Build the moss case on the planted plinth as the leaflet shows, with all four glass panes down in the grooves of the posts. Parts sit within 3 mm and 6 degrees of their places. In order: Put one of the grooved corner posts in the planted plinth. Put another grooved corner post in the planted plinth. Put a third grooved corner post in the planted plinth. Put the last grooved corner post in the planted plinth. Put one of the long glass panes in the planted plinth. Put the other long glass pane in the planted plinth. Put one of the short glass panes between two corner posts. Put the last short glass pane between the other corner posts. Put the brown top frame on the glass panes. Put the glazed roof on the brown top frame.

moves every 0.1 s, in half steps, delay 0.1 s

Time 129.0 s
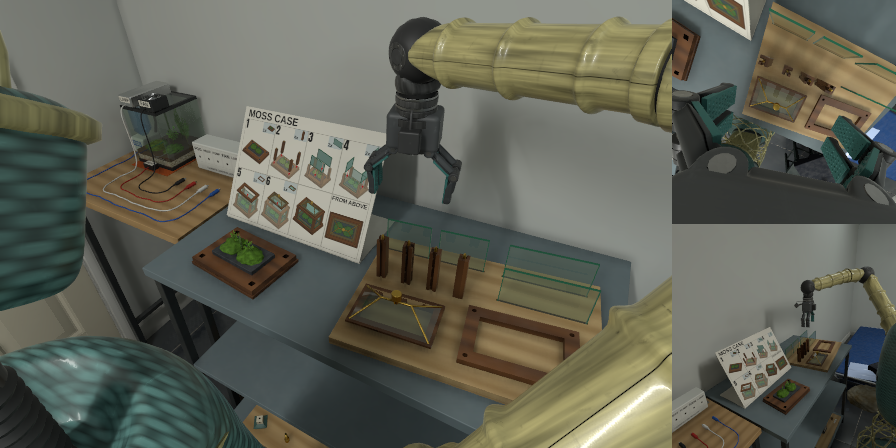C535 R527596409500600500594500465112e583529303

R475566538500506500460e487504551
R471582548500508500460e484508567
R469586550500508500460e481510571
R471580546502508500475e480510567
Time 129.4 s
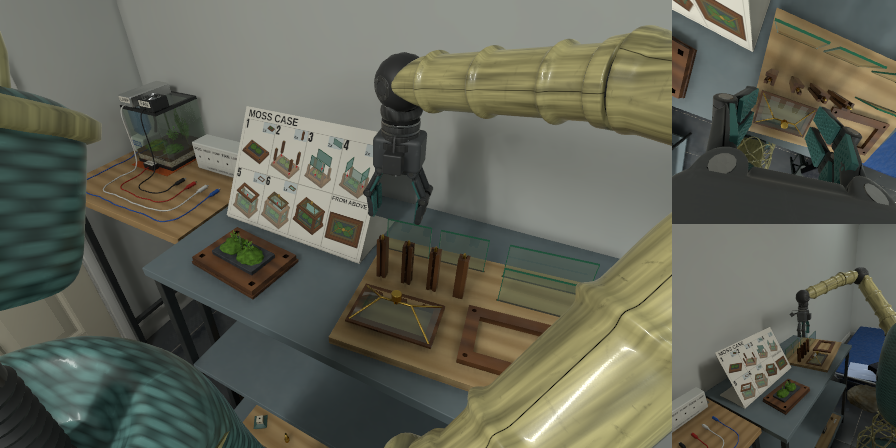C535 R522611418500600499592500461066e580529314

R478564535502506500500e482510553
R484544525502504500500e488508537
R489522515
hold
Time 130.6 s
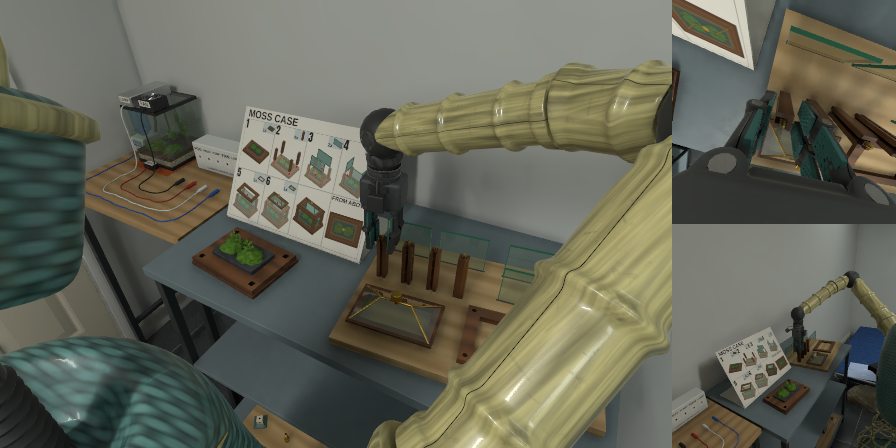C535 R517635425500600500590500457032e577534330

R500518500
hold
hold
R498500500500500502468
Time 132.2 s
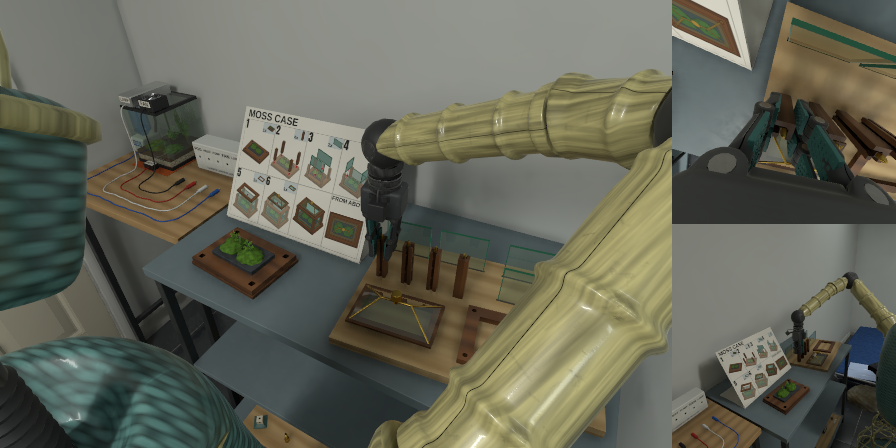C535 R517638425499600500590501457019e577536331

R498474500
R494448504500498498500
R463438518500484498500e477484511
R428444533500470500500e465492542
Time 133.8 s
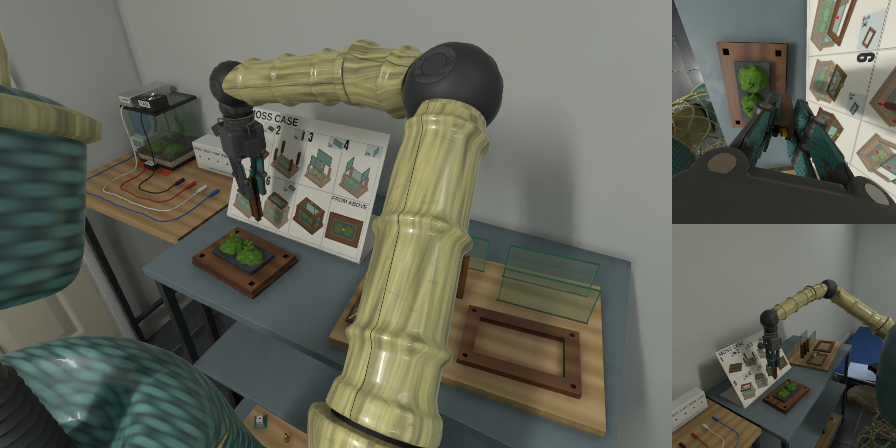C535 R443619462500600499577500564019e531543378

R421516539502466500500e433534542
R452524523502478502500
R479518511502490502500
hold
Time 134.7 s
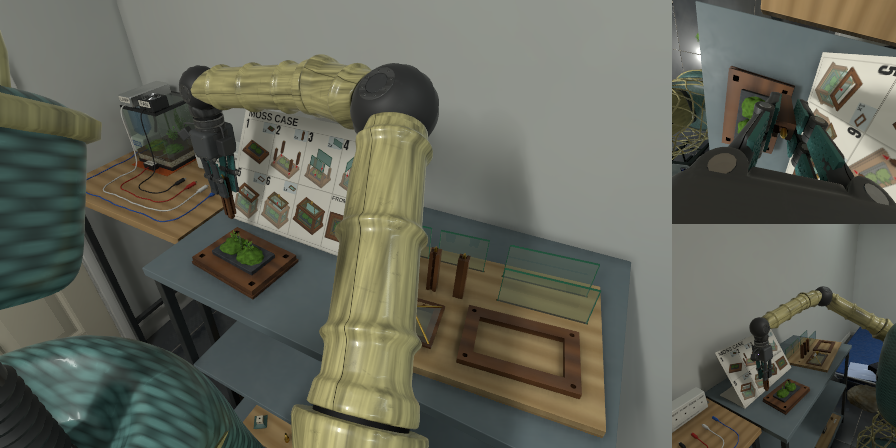C535 R427623469500600500560500580019e515551388

R504500500
hold
hold
R500514498
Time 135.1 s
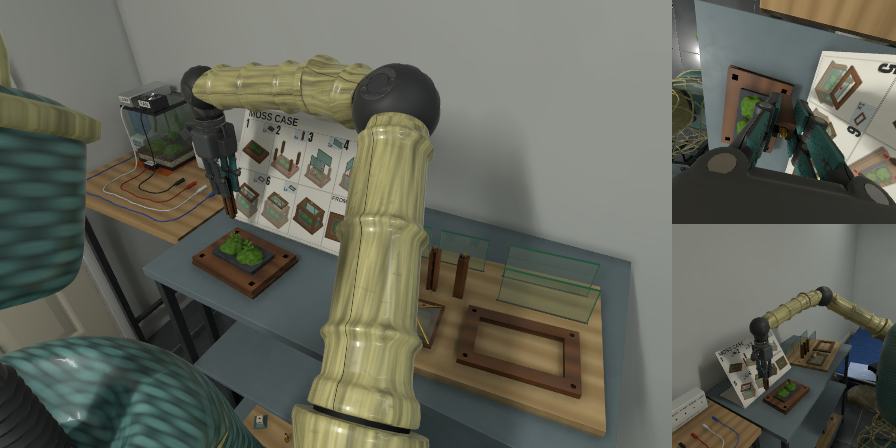C535 R428623469500600500561500580019e516551388

R502528498
R502538500
R500540500e503516508
R500534500e503516508
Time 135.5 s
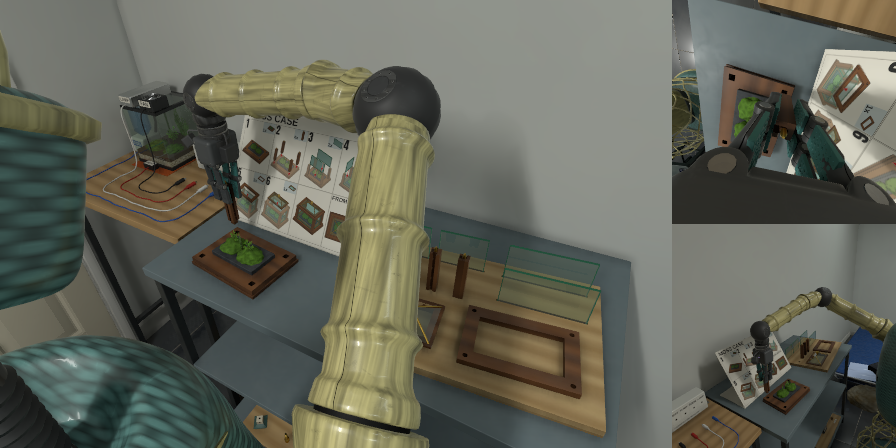C535 R428628469500600500561500580019e516552389

R500526500e504514506
R500518500
R500516498
R500516498
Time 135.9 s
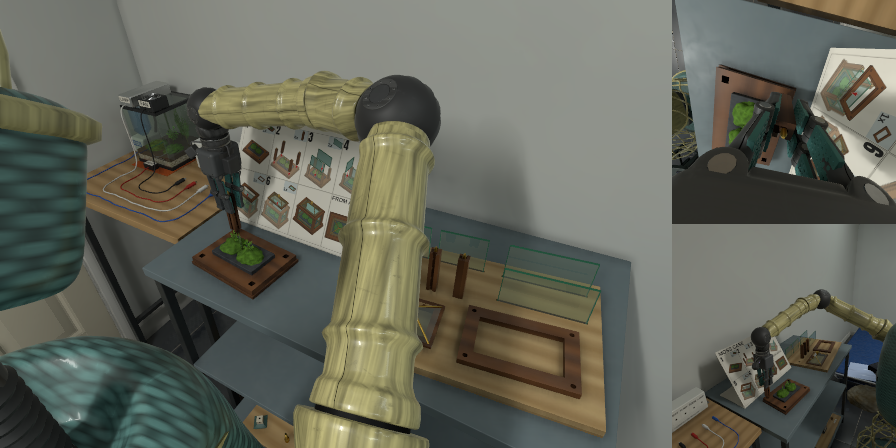C535 R428634469500600500561500580019e517555390

R500514500
R500508500
hold
hold
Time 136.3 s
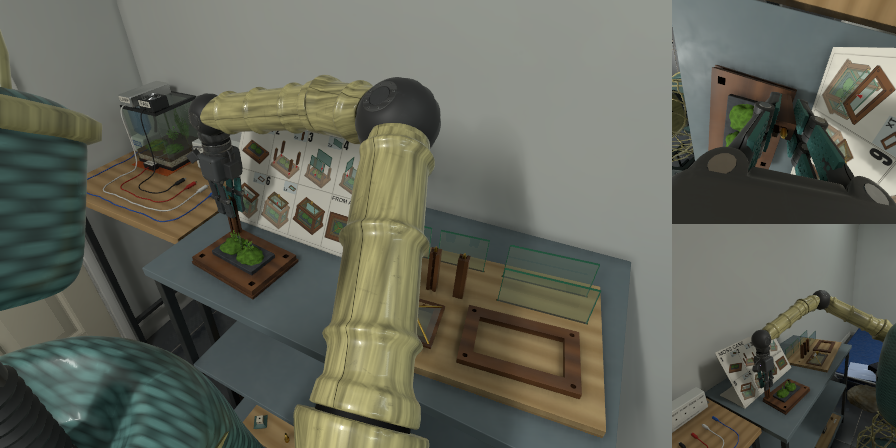C535 R428637469499600500561500580019e517556390

R500500500500500500521
hold
hold
hold
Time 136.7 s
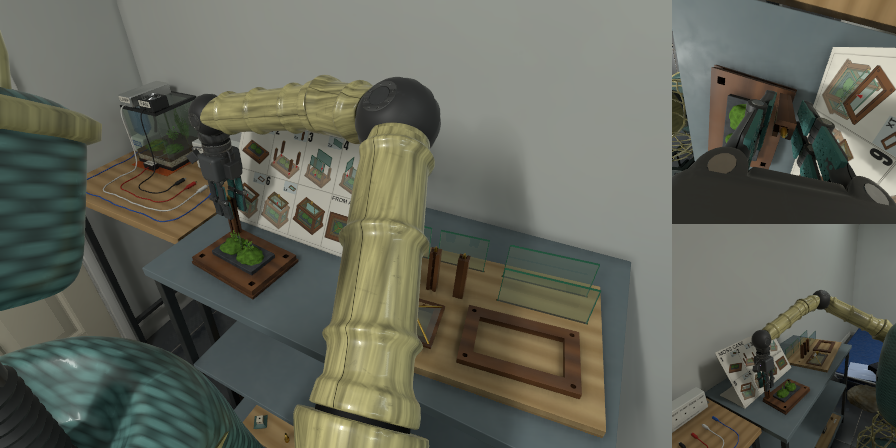C535 R428637469500600500561500580039e517556390

R500482500
R500452500e499484492
R515428491e513470481
R544420477500498498500e538462468
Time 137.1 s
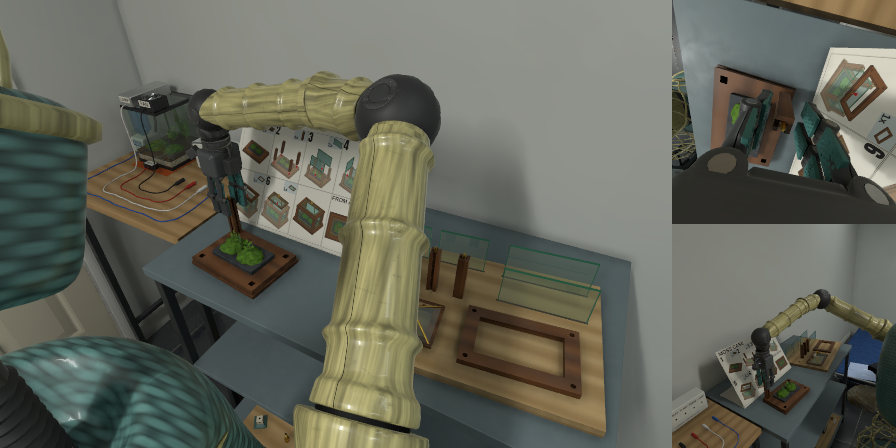C535 R428632469499600500561500580040e517554390

R576436465500496500500e571464459
R601462455500494500500e595472450
R616486445498492500510e608484445
R620496444498492500500e612492441
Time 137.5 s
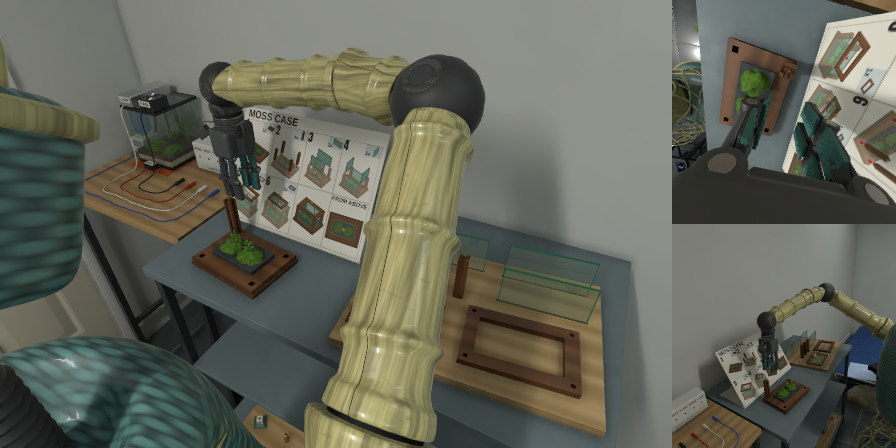C535 R443619462500600501559499581040e531547381

R620500444498494500500e610496437
R620502444498494500500e607500433
R622502442498494498500e605506429
R622502442498492498500e601510424
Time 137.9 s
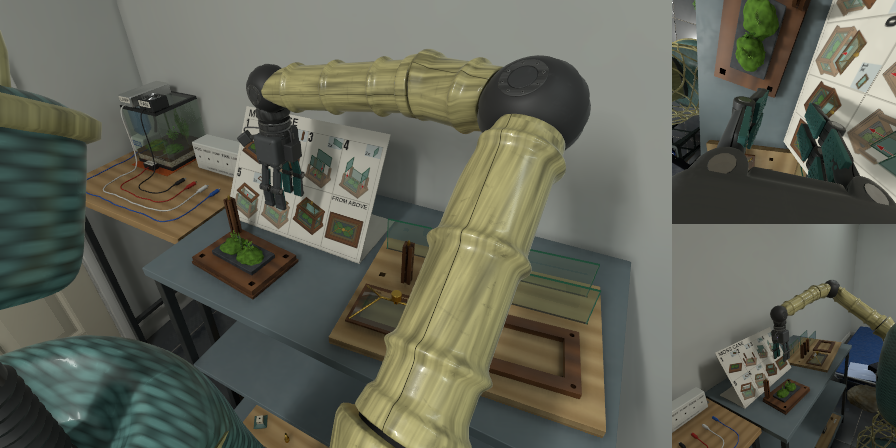C535 R465619451499600501555500584050e555545366

R620502444498492500500e595512420
R620502444498494500500e592518418
R620502444498494498500e588522414
R622502444498492498500e584526411
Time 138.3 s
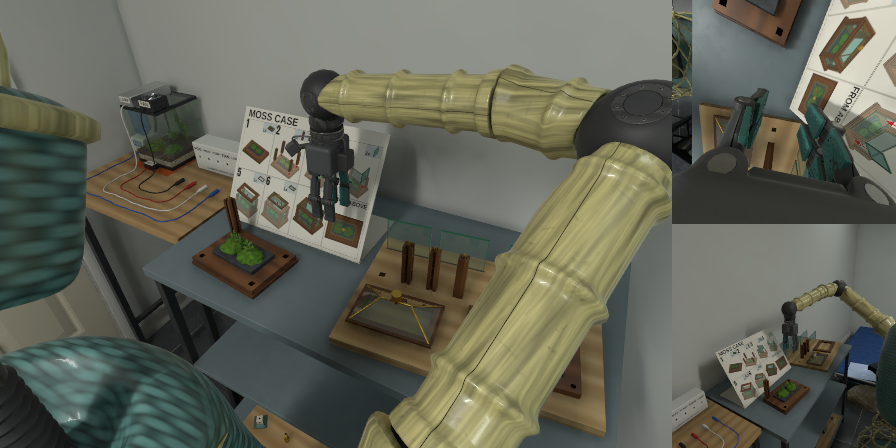C535 R494619437499600501550500587050e576548349

R618504444498492500500e578530411
R614508445498494500500e572532413
R597514454498494498500e557532426
R570520469e539528448
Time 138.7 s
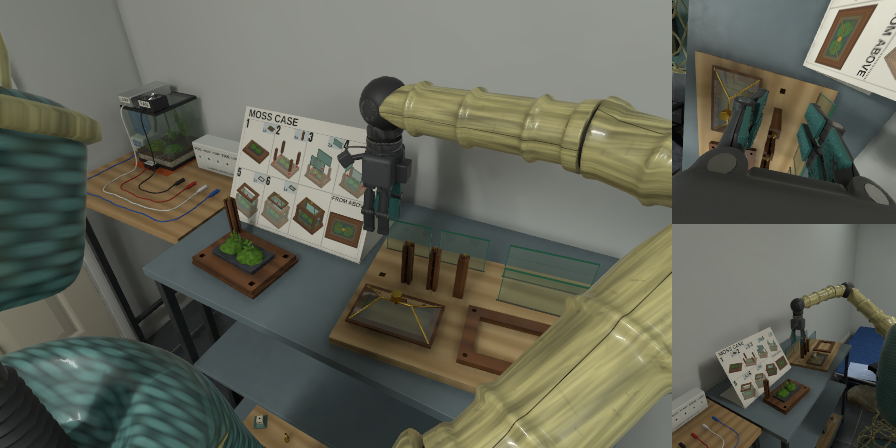C535 R519620424499600501545500589050e593555329

R539520483498498498500
R514510493
R502502498
hold
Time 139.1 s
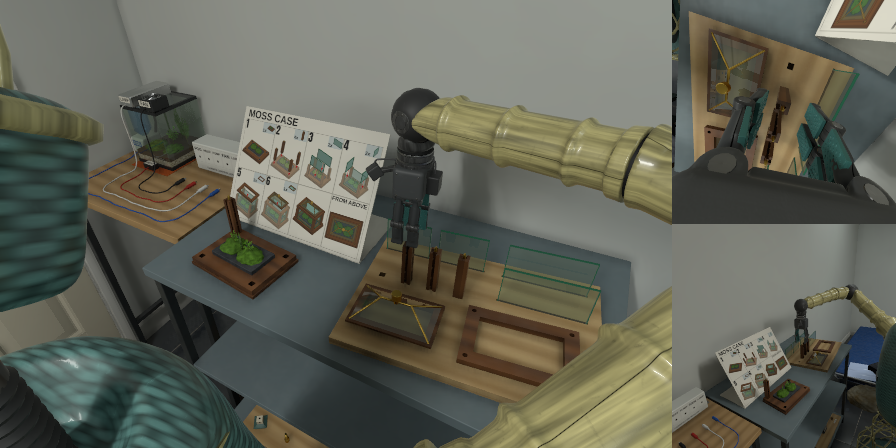C535 R529623420500600500543500590050e599559322

hold
hold
hold
R496500502
hold
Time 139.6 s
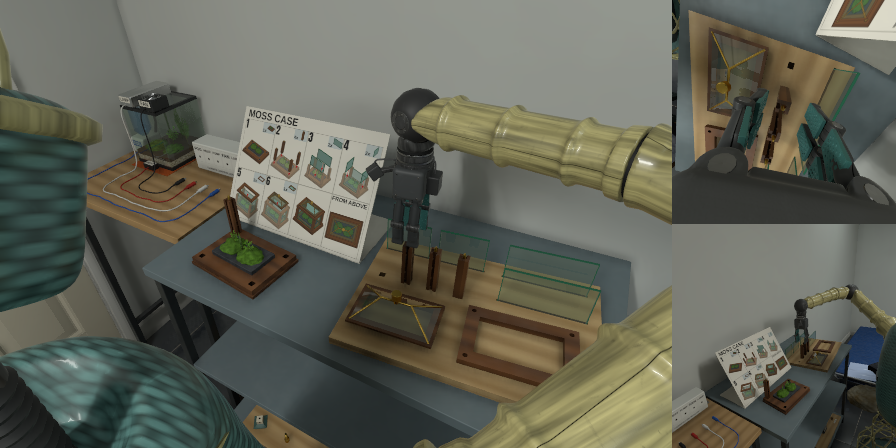C535 R530623420500600500543500590050e598559322

hold
hold
R498518498
R496538498500500500482
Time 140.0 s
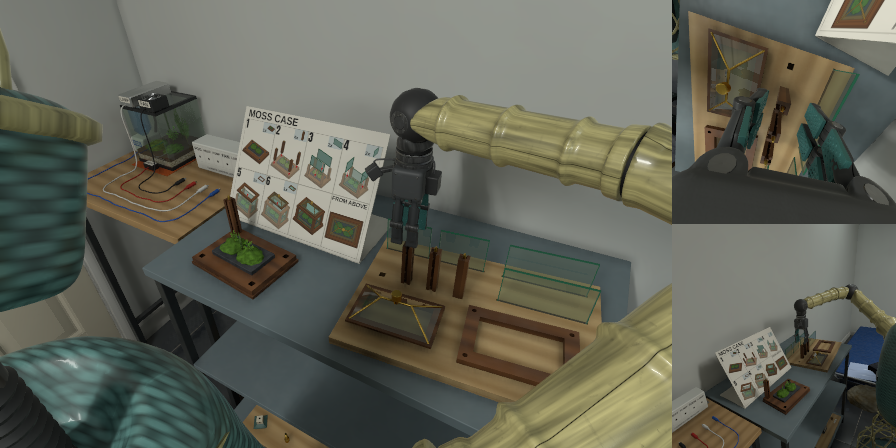C535 R529624420500600500543500590050e598559322

R498550500
R500552500e510522507
R500546498
R500536498
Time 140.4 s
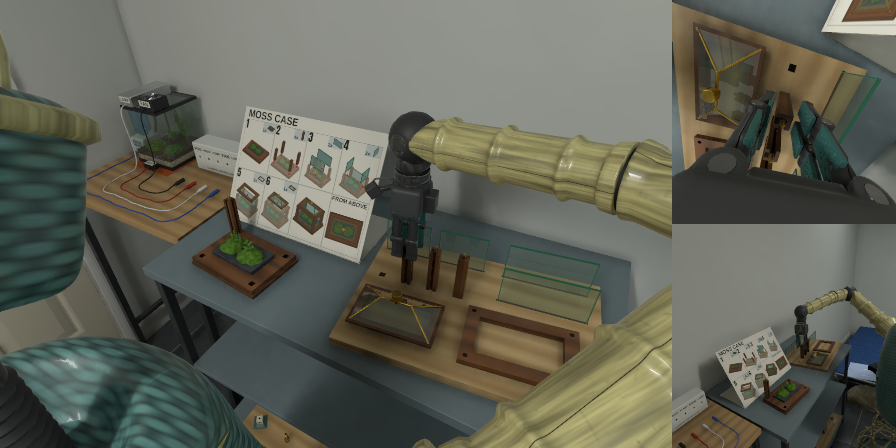C535 R529635420500600500543500590032e599562324

R498518500
hold
R500500500
R500500500500500500468
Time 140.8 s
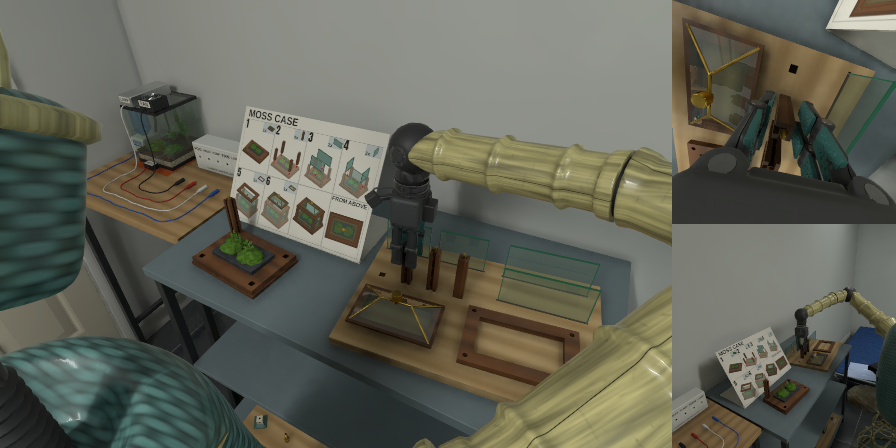C535 R529638420500600500543500590032e600563324

hold
hold
hold
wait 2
R500472500
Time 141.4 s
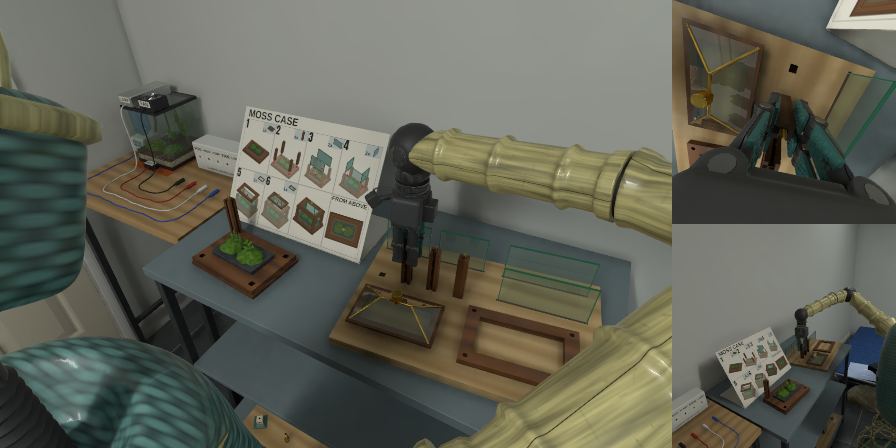C535 R529638420500600500543500590019e600563324

R494446502e494482494
R468426506500490500500e481472511
R435424514500478500500e466462532
R402438522500468500500e450460555
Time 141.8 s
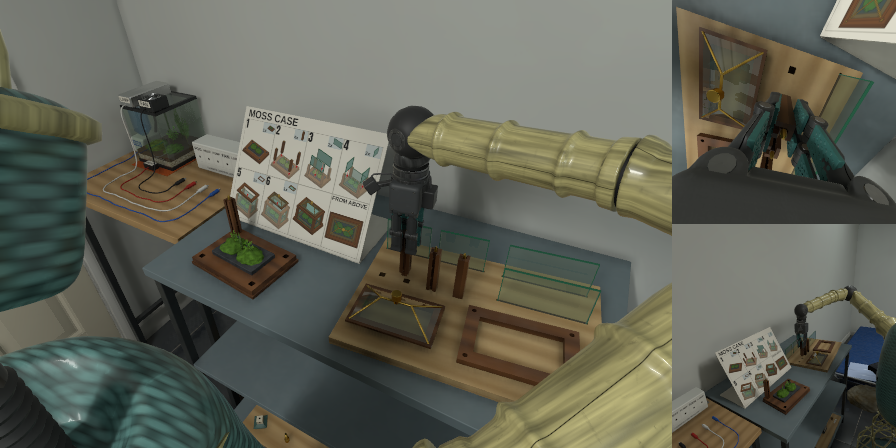C535 R528631420500600500543500590019e598560324

R382456526500462500500e439466574
R372474528500458500500e432472584
R370482528500456500500e430478586
R370484528500456500500e426484583
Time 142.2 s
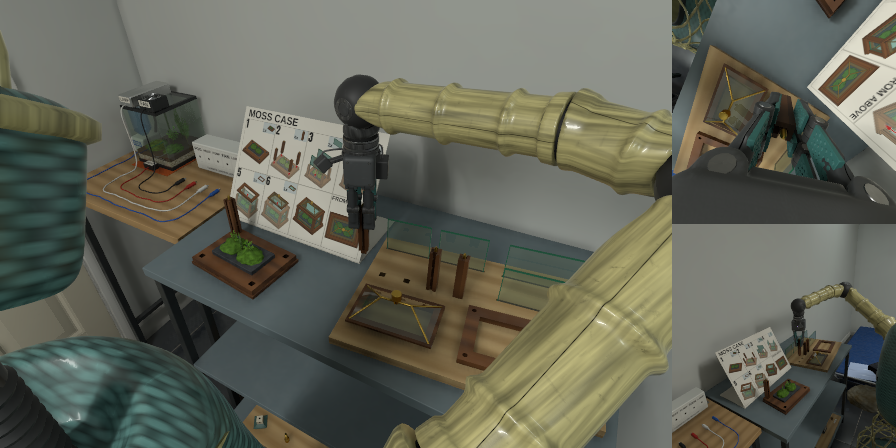C535 R503618426500600500515500599019e585552339

R370484530502458502500e423488581
R370484530500458502500e419492581
R368484529500456502500e413494580
R366484529502456502500e407498576
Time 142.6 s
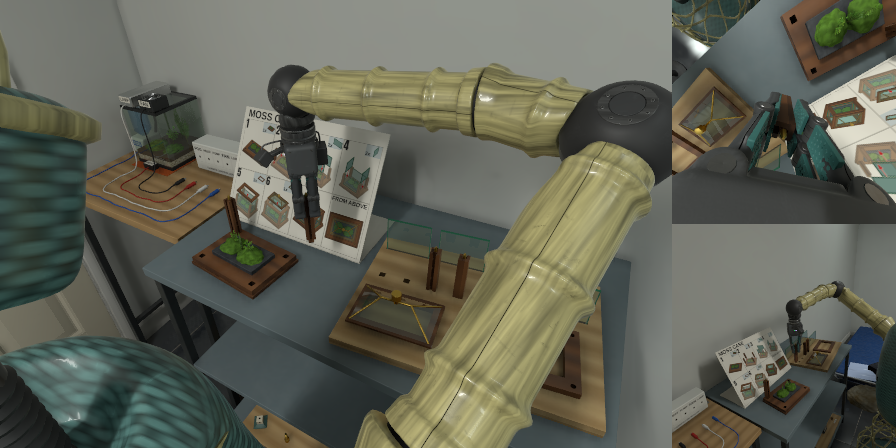C535 R475614432501600500483501598019e568549358

R368484527502456502500e403500572
R370484528502456500500e401504568
R370486530502458500500e398506563
R372492530500458502500e394512559
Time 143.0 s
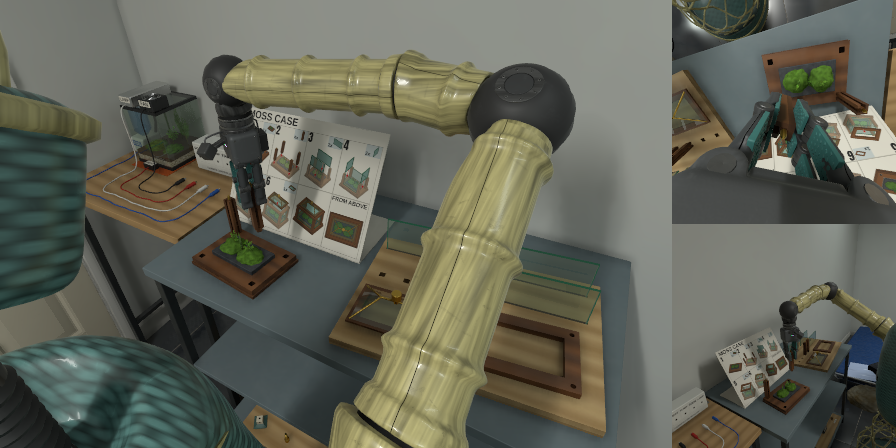C535 R447610439500600500451500587019e547548374

R374500528500458502500e394518555
R384526526502460502500e402528554
R400550523502466500500e417536549
R437562514502480500500e452536533
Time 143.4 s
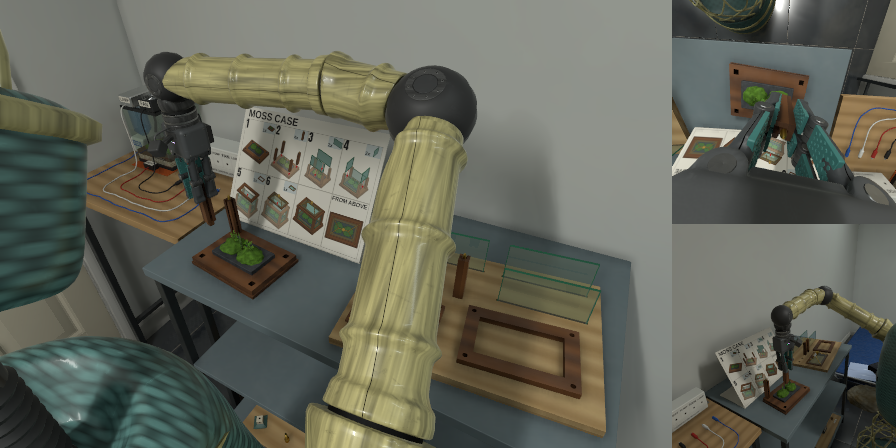C535 R423610444500600499429501571019e524552386

R474556506502492502500
R496534502
hold
hold
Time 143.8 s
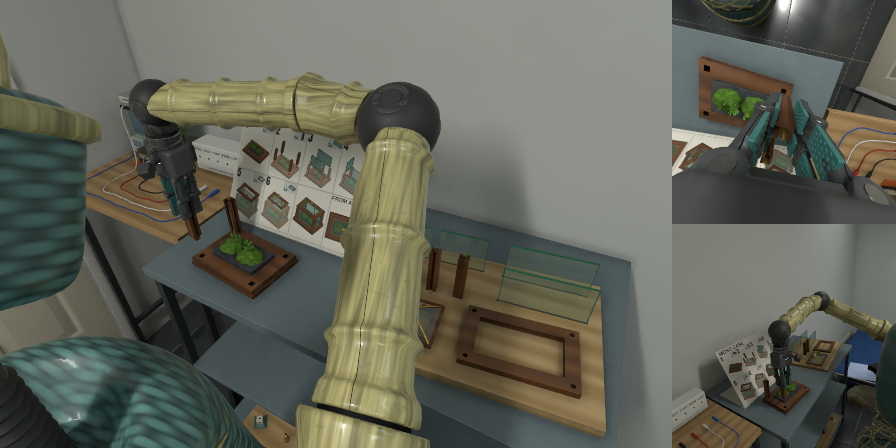C535 R411622447500600500421500561019e517558391

hold
hold
R502500500
R502500498
R502500498
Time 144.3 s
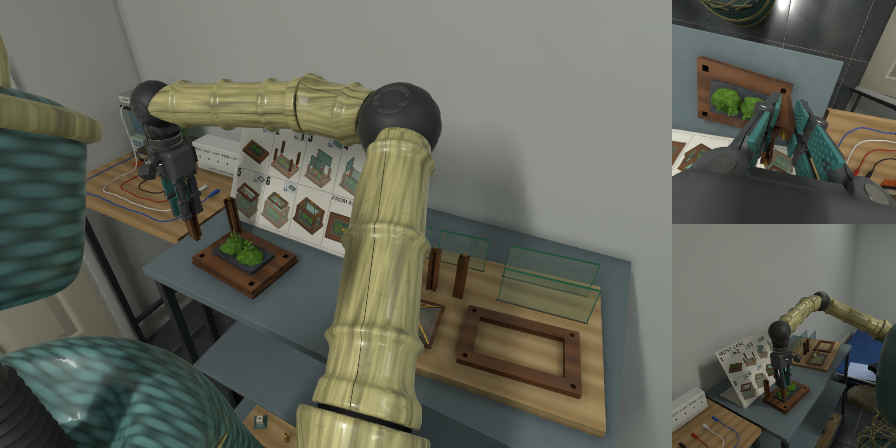C535 R411623447500600500421500561019e518558391

hold
hold
R500514498
R500528498
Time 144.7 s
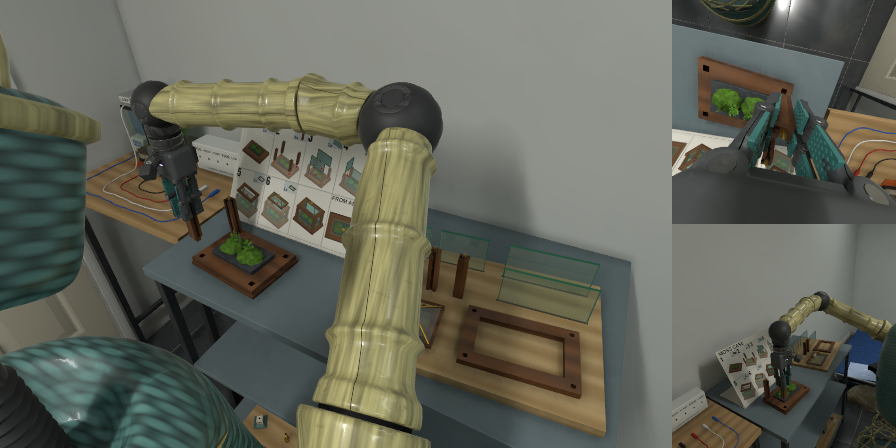C535 R412623447500600500421500561019e518558391

R498538498e501518508
R498542498e503520510
R500536500502500500500e501516508
R500526500
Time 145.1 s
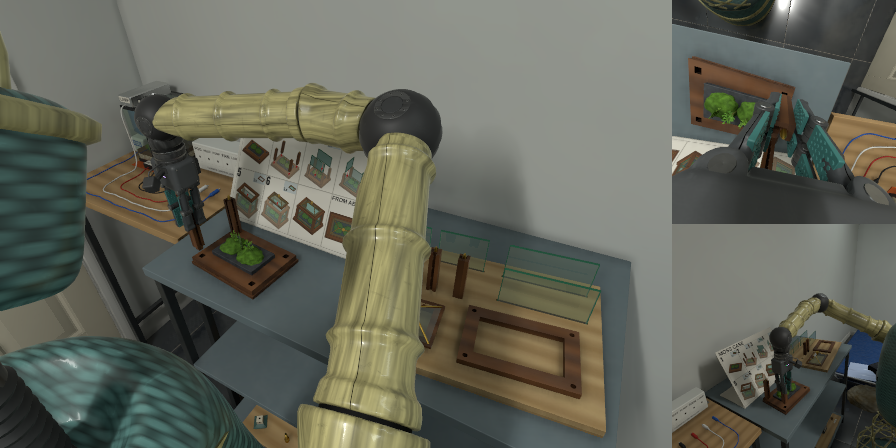C535 R411630446500600500421500561019e518561393

R500520498
R500516500
R500516500
R500516500
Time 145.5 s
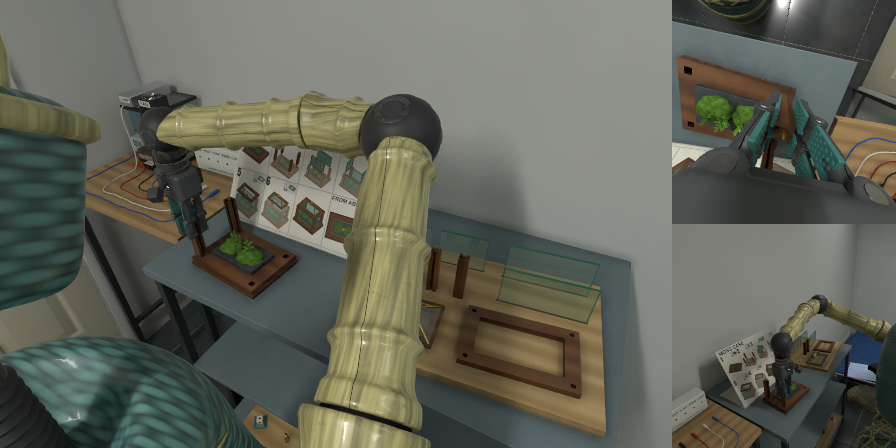C535 R411635447500600501421499561019e519563394

hold
hold
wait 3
R498500500
hold
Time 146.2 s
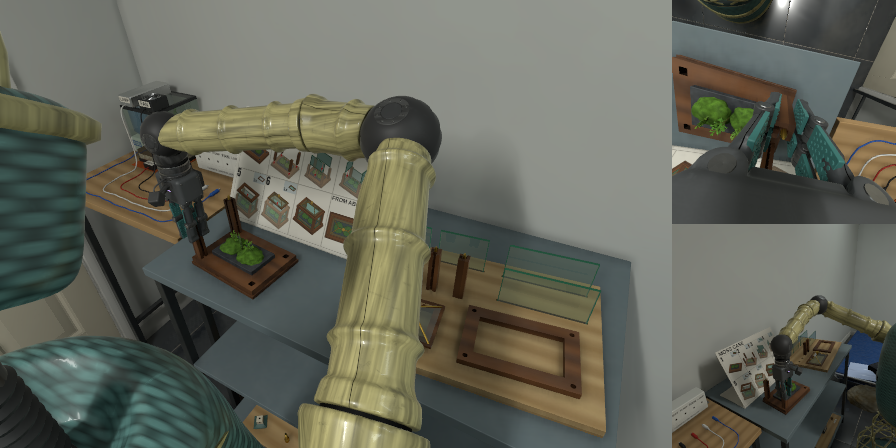C535 R411637447500600501421499561019e518564394

hold
hold
R500500500500500500521
hold
hold
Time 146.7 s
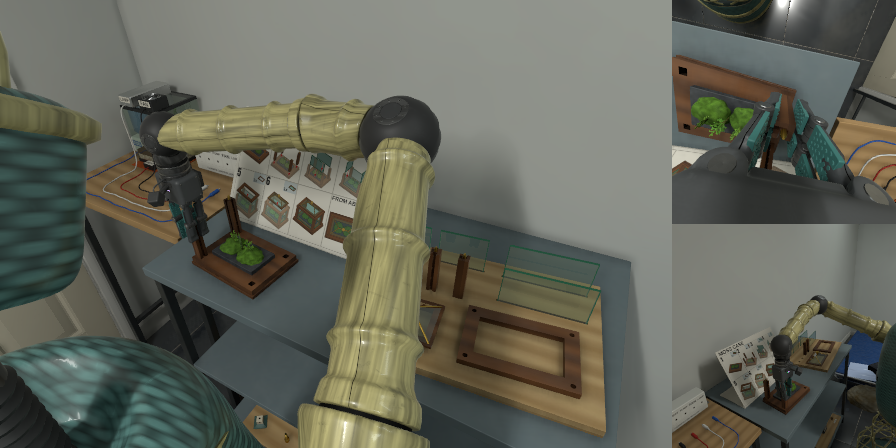C535 R411637447500600501421500561020e518564394

hold
R500484500
R500456500e500486494
R514430495500504500500e513474485
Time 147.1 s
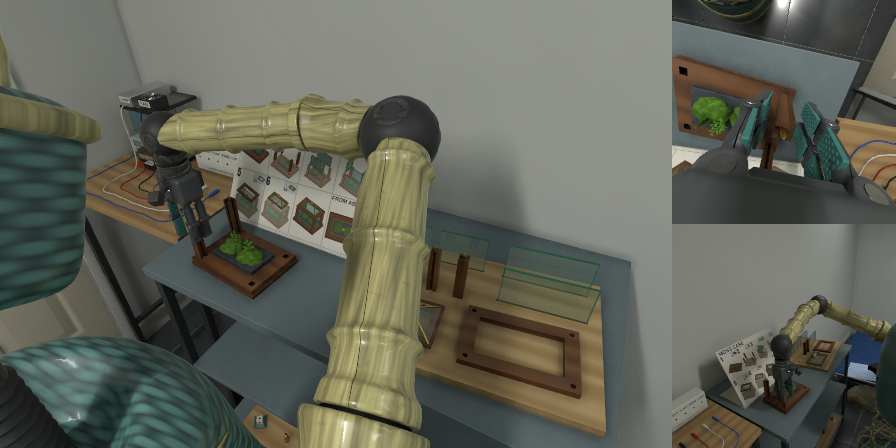C535 R411636447500600501421500561040e518563394

R539420489500512500500e534462472
R573434483500522500500e563460460
R600462475500530500500e587468454
R618484472498534500500e602478449
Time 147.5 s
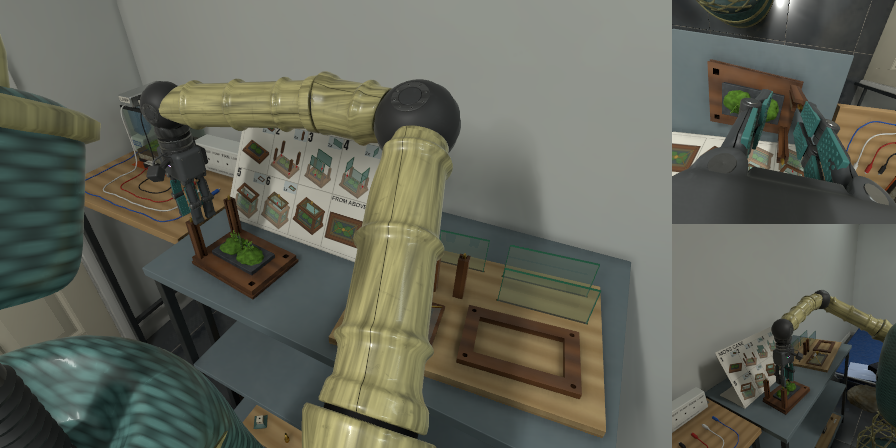C535 R420621444500600501427499568040e526556388

R624496470498536500500e604484445
R624500470498536500510e602488439
R622500470498538500500e599490434
R624502470498538500500e597494430
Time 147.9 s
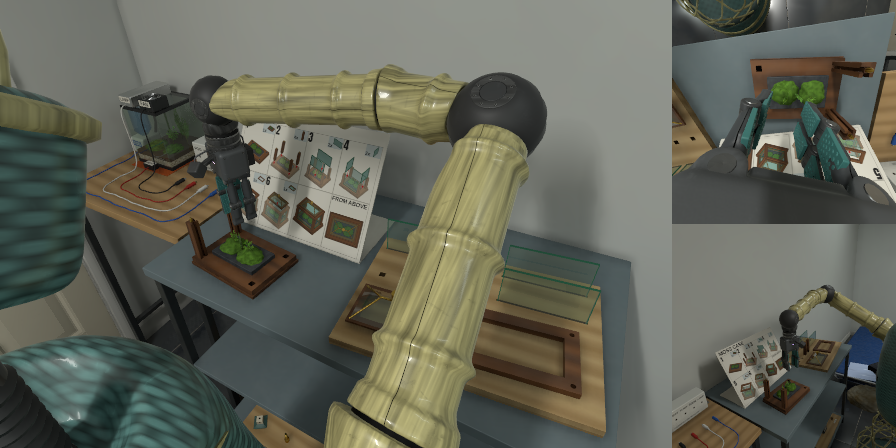C535 R445619438500600501447499585044e548552375

R626500472498536498500e593498428
R626500470498536498500e589500424
R624502470498538498500e585504421
R622502470500538500500e579506419
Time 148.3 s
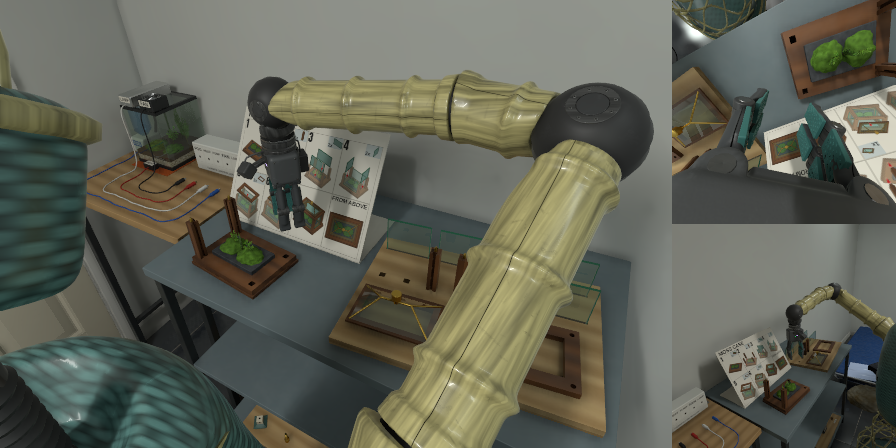C535 R469619432500600501469499595050e568551359

R622502472500538500500e576510417
R624500470498536498500e572512417
R624500472498536498500e566516416
R622502472498538500500e562518414
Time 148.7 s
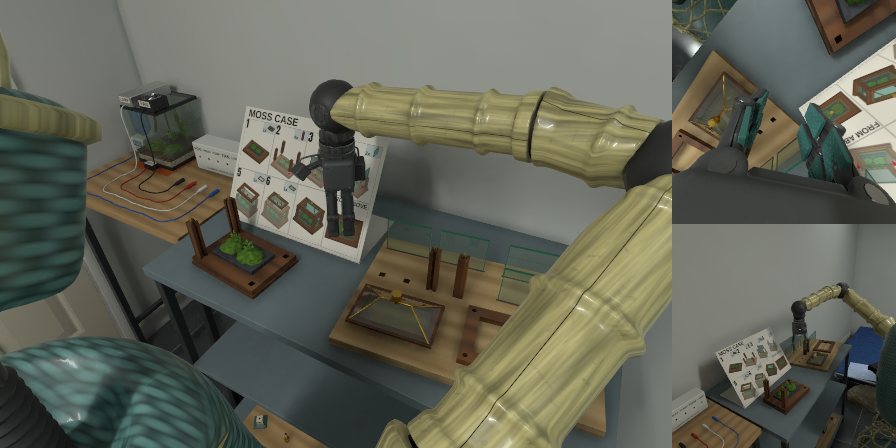C535 R499620424500600501500499600050e586553341

R624502470498538498500e558522414
R622502472500536498500e552524417
R614508473500534498500e547528421
R598514476498530498500e536526436
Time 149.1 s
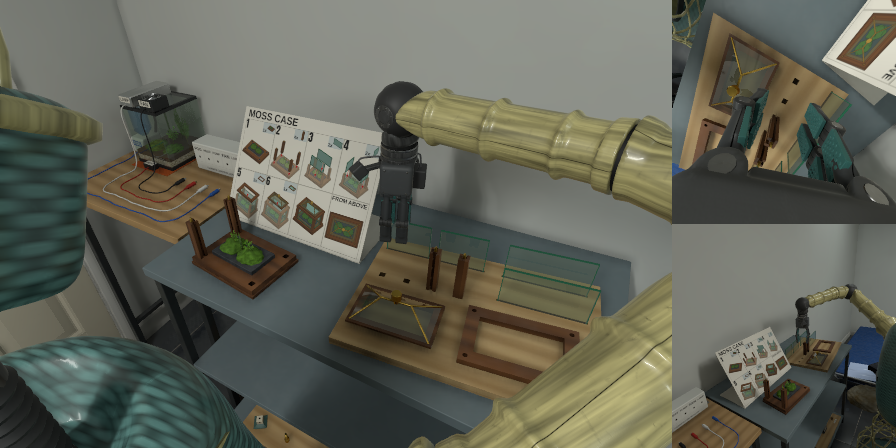C535 R522620418499600501524500597050e598559322

R571518485498522498500e525522458
R539516493500512498500
R514510497
hold
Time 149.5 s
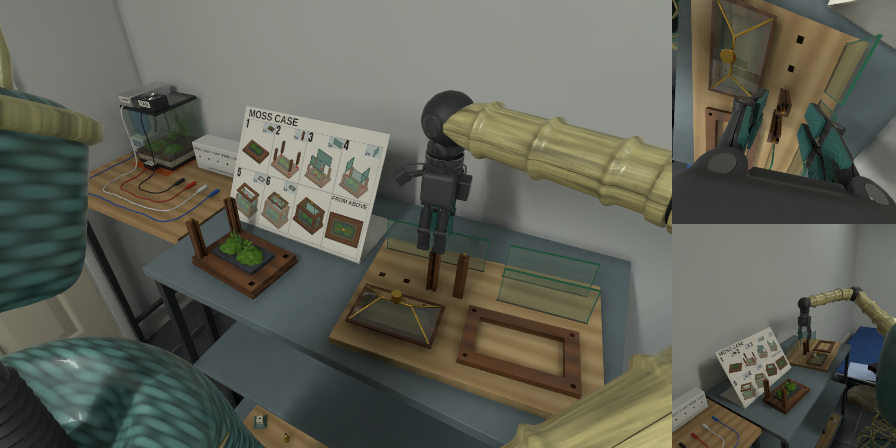C535 R541623414500600501543500590050e604564311

hold
hold
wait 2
R496498504
hold
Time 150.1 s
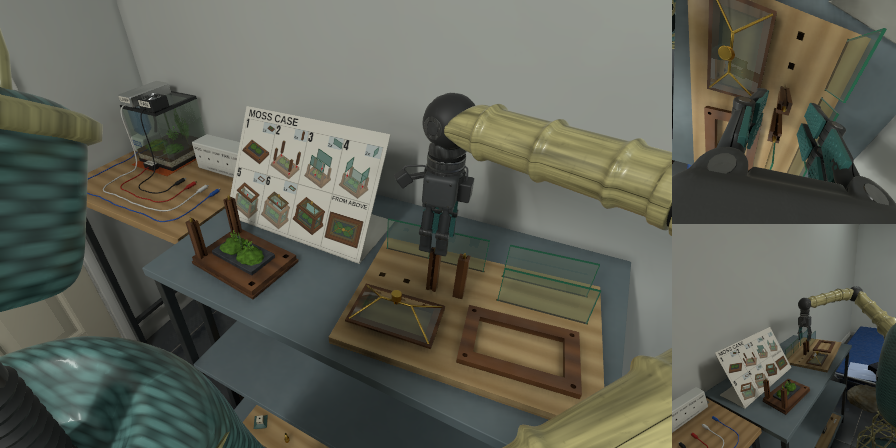C535 R542624413500600501543499590050e605564311

hold
hold
R500518498
R500538500498502500482
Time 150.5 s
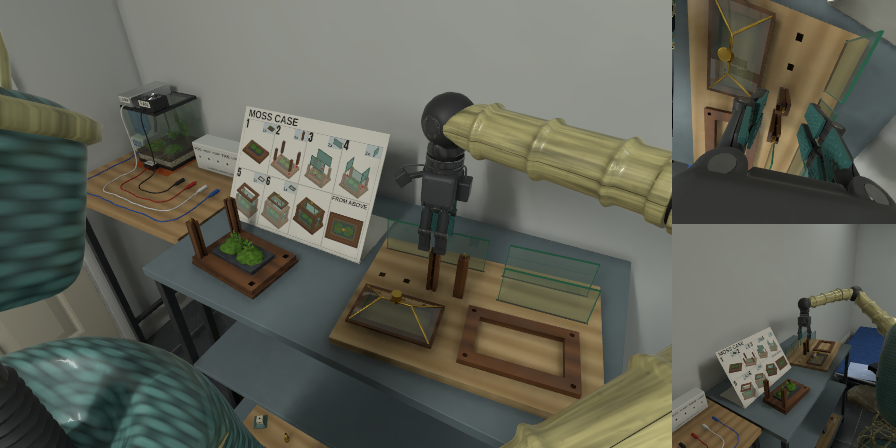C535 R541624414500600500543499590050e604563311

R500550500
R500552498500500500500
R500544498e510522503
R500534500
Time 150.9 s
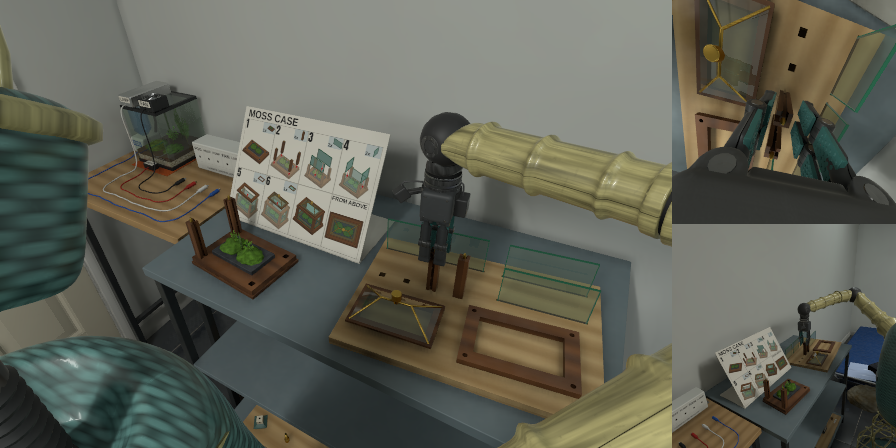C535 R541634414500600500543500590032e605566313

R498520500
R498506500
hold
R498498500500500500468
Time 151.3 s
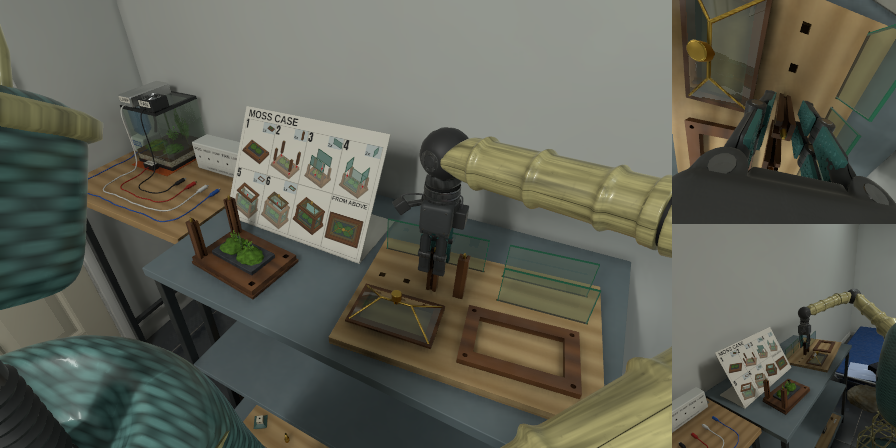C535 R542638414500600500543500590032e606568313

hold
hold
hold
hold
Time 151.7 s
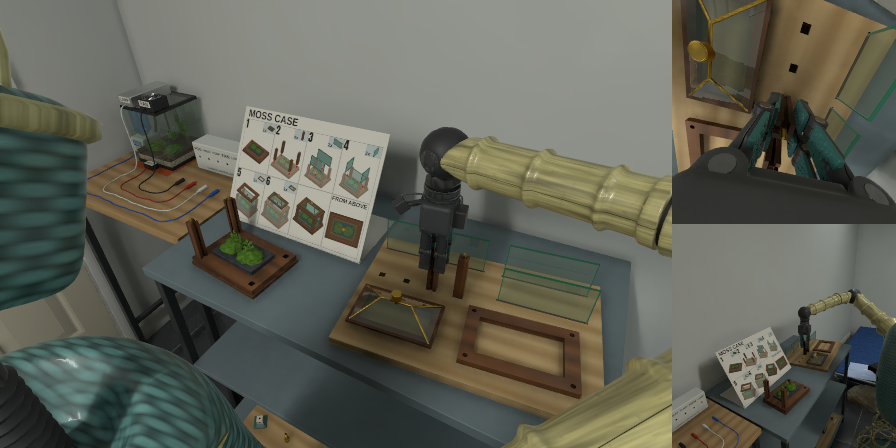C535 R541638414500600500543500590019e606568313

R500500500
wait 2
R498474500
R492448503
R461436513500502500500e479468521
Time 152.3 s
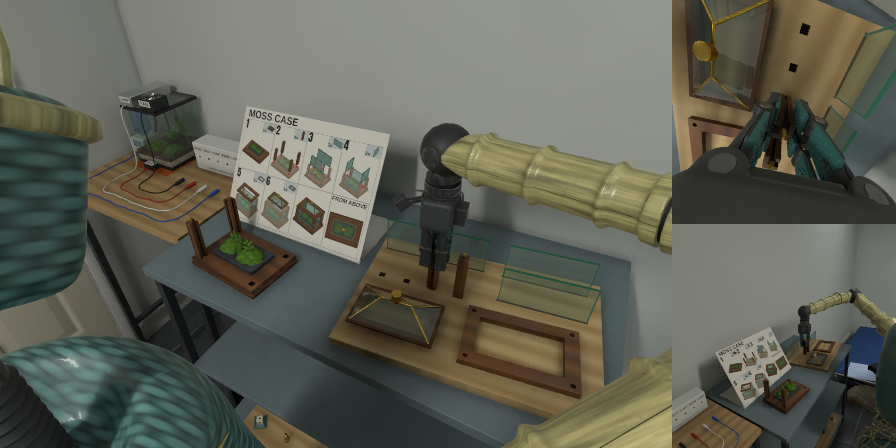C535 R542635414500600500543500590019e606567313

R424444525500506500500e465460550
R397458537500508500500e449452573
R381472542500508500500e438452584
R375482542500508500500e430456588
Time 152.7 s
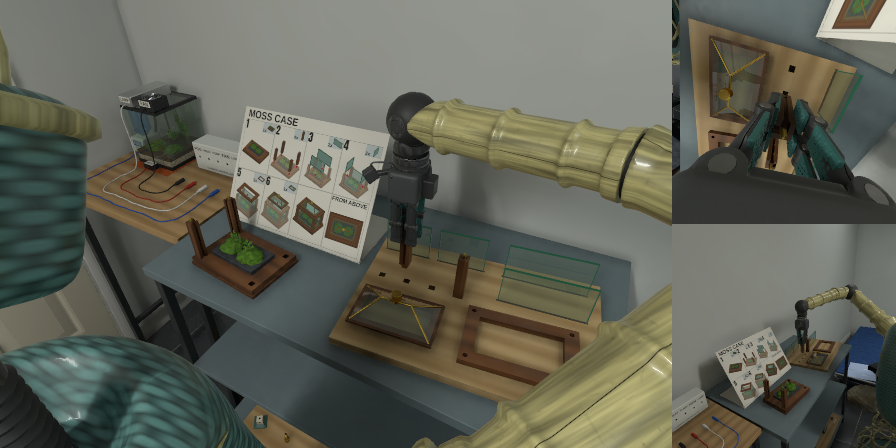C535 R524624420500600500547500588019e598559322

R375486544500510502500e426460587
R377488544500510502500e422464585
R377488544502510502500e418468583
R373490544502508500500e413472580
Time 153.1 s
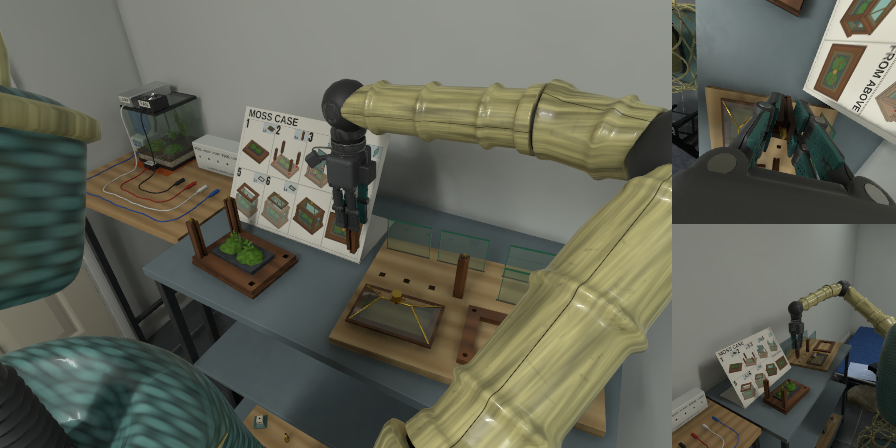C535 R498621430500600499553500585019e582549342

R373492544502508502500e409476578
R377496544502508502500e407482572
R389500539500508502500e414488564
R418512529500506500500e437498550
